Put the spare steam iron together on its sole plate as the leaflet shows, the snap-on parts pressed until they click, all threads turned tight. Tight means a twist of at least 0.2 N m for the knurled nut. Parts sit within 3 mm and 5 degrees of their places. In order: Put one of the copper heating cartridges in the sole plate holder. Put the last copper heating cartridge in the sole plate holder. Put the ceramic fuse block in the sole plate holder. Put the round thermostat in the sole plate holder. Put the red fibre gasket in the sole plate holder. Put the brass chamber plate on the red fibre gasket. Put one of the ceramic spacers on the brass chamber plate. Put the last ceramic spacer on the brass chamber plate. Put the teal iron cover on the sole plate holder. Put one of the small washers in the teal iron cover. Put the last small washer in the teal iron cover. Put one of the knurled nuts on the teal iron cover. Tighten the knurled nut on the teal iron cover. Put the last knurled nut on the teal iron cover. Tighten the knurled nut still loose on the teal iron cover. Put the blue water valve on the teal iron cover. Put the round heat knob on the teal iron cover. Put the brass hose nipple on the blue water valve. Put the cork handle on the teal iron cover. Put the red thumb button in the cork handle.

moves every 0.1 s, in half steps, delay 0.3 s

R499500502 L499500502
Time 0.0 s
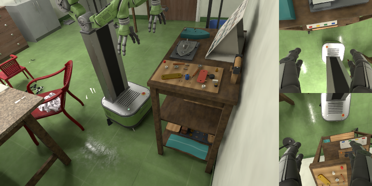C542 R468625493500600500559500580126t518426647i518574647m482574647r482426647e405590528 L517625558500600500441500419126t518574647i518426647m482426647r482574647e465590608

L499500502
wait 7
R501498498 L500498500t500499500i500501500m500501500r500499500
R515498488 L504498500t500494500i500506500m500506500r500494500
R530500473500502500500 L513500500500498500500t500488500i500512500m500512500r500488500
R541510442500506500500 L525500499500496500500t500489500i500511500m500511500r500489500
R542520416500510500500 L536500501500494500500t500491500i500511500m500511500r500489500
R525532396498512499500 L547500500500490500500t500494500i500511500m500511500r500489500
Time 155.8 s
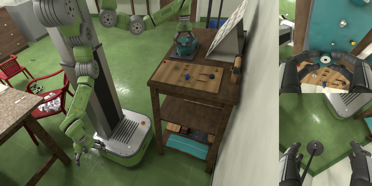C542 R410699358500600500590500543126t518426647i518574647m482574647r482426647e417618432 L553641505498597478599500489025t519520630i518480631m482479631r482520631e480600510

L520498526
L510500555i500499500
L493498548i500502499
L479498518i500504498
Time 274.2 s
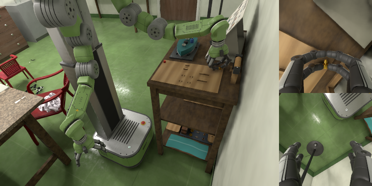C542 R410700358500600500590500543126t518426647i518574647m482574647r482426647e417618433 L593652454518598502598482508000t519508630i518495630m482488631r482513631e512599485

L460476511529520504500
L459482510532520503500i500502498
L456484511532520503500i500502499
L455488513531520500500
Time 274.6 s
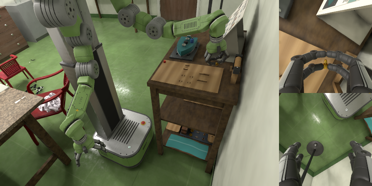C542 R410700358500600500590500543126t518426647i518574647m482574647r482426647e417618433 L588645456516598513599484496000t519508630i518495630m482488631r482513631e511597483

L454490515532518499500
L451490515532518499500
L451492513530518498500
L450494514531518496500
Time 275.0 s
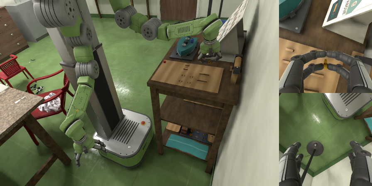C542 R410700358500600500590500543126t518426647i518574647m482574647r482426647e417618433 L578642459520592535596488476000t519508630i518495630m482488631r482513631e502597480

L450494514531518496500
L450496514531518493500
L450498514530518491500
L451498517530518491500
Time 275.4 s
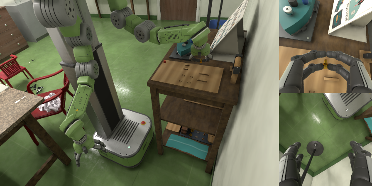C542 R410700358500600500590500543126t518426647i518574647m482574647r482426647e417618433 L569640462527583549593491463000t519508630i518495630m482488631r482513631e495598480

L451498517530518491500
L449500516528516490500
L451500515527516487500
L451504515528516485500
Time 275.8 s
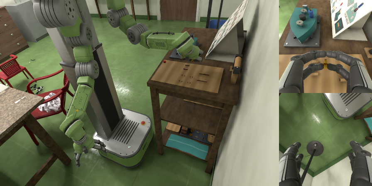C542 R410700358500600500590500543126t518426647i518574647m482574647r482426647e417618433 L559639465540570560586495449000t519508630i518495630m482488631r482513631e484602484

L453506516526516484500
L452508518524516483500
L455510517524516483500
L458518516523516482500
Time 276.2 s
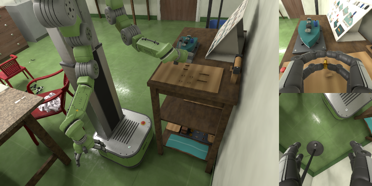C542 R410700358500600500590500543126t518426647i518574647m482574647r482426647e417618433 L549639468554552566579498438000t519508630i518495630m482488631r482513631e474605490

L461530514518514482500
L475536509512508490500
L490538506
L499524502
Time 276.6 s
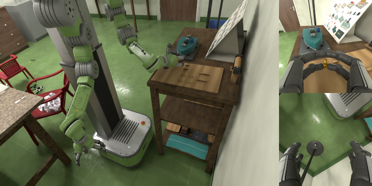C542 R410700358500600500590500543126t518426647i518574647m482574647r482426647e417618433 L540641471567534566570499429000t519508630i518495630m482488631r482513631e466608498

hold
hold
hold
hold
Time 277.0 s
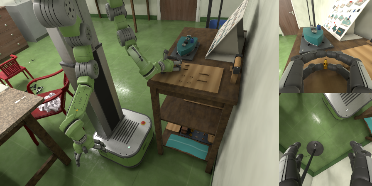C542 R410700358500600500590500543126t518426647i518574647m482574647r482426647e417618433 L538648472570529566569500427000t519508630i518495630m482488631r482513631e465611499

L499502502
L500506500
L500506500
L499506502
hold
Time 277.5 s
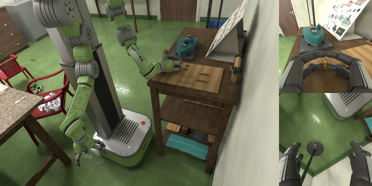C542 R410700358500600500590500543126t518426647i518574647m482574647r482426647e417618433 L538648472569530566569500427000t519508630i518495630m482488631r482513631e465611499

hold
hold
hold
hold
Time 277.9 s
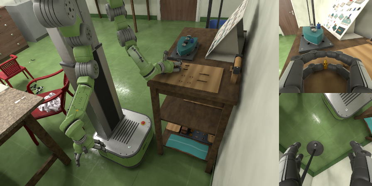C542 R410700358500600500590500543126t518426647i518574647m482574647r482426647e417618433 L538649472569530566569500427000t519508630i518495630m482488631r482513631e465611499

L501502503
hold
hold
L501500503
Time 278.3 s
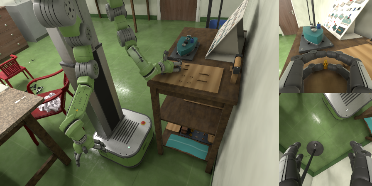C542 R410700358500600500590500543126t518426647i518574647m482574647r482426647e417618433 L538649472569530566569500427000t519508630i518495630m482488631r482513631e465611499

hold
Lt500498499
Lt500499500i500502499
Lt500503500i500496500m500500499r500500499
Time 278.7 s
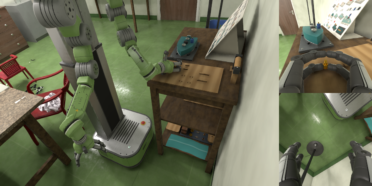C542 R410700358500600500590500543126t518426647i518574647m482574647r482426647e417618433 L538649472569530566569500427000t519508630i518495630m482488630r482513630e465611499

Lt500509501i500489501m500495500r500504500
Lt500510500i500487500m500494500r500506500
Lm500494500
Li500495500m500497500
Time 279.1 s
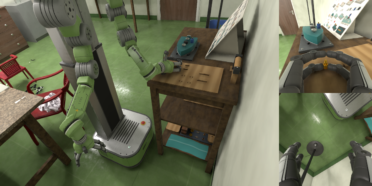C542 R410700358500600500590500543126t518426647i518574647m482574647r482426647e417618433 L538649472569530566569500427000t519510630i518493630m482488630r482513630e465611499

hold
hold
hold
hold
hold
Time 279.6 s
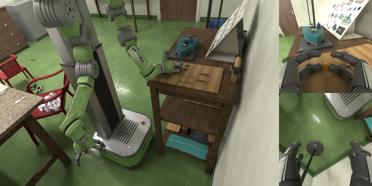C542 R410700358500600500590500543126t518426647i518574647m482574647r482426647e417618433 L538649472569530566569500427021t519519630i518482630m482482630r482519630e465611499

L499490502
L499480502
L499470502
L499462502496498503500
L500466500488492510500
L499478497482488518500
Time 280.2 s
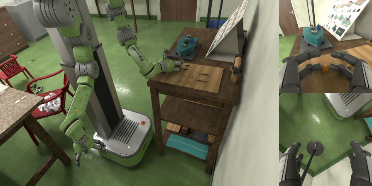C542 R410700358500600500590500543126t518426647i518574647m482574647r482426647e417618433 L538647472569530566569500427021t519519630i518482630m482482630r482519630e465611499

L500486496477486522500
L498490495475486523500
L498490495475486523500
L497492494476486521500
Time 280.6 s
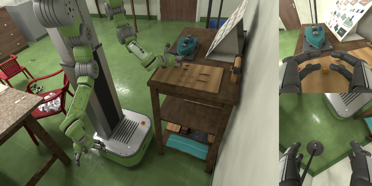C542 R410700358500600500590500543126t518426647i518574647m482574647r482426647e417618433 L538641471562542566573500431021t519519630i518482630m482482630r482519630e465608499

L496496495474486520500
L497498496472486519500
L498498495472486519500
L497498494472486519500
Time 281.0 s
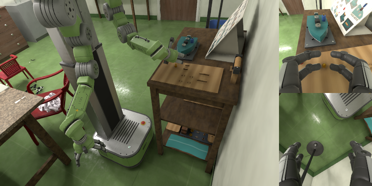C542 R410700358500600500590500543126t518426647i518574647m482574647r482426647e417618433 L537640470547563562579500439021t519519630i518482631m482482630r482519630e467605497

L496502495472486519500
L497502496471486517500e509490505
Re500498500 L497504496470486514500e505486507
L496504498469486516500
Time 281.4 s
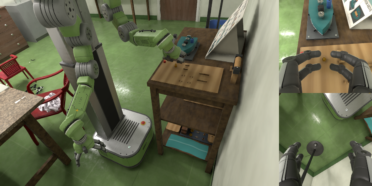C542 R410700358500600500590500543126t518426647i518574647m482574647r482426647e417618433 L536641468531580551585500448021t519519630i518482631m482482630r482519630e470602496

Re500502500 L498506499469488516500e503494511
L498508499470488514500
L497508501470486514500
L499508502468486513500
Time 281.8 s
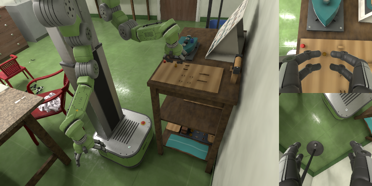C542 R410700358500600500590500543126t518426647i518574647m482574647r482426647e417618432 L535642466517592534590500457021t519519630i518482631m482482630r482519630e471600498

Re500502500 L499508502469486511500e496508516
L499508502471488508500
L499510502478492507500
L498510504487494504500
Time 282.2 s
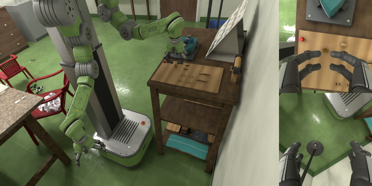C542 R410700358500600500590500543126t518426647i518574647m482574647r482426647e417618433 L535644466505599514594500466021t519519630i518482631m482482630r482519630e472602500

L499506502
hold
hold
hold
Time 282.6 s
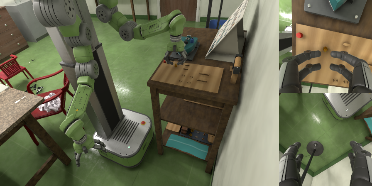C542 R410700358500600500590500543126t518426647i518574647m482574647r482426647e417618433 L535646466500600500596500472021t519519630i518482631m482482630r482519630e471604503

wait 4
L497504501t500499500i500501500m500501500r500499500
L496508498
L496516498
L496522498
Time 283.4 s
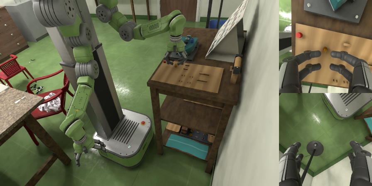C542 R410700358500600500590500543126t518426647i518574647m482574647r482426647e417618433 L535646465500600500596500472021t519519630i518482630m482482630r482519630e471604503

L497526501
L497526501
L499522502
L499514502
